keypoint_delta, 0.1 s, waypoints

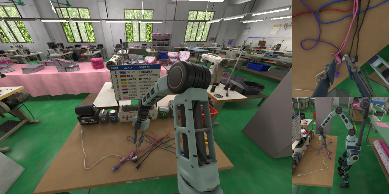R -58 618 400, -18 94 -29, 86 1 -51, 30. Base. Head -6 32. Camera 723, 0 53 85, 100 0 0

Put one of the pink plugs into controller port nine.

R441512472516500474528500502 B500500500 E500499
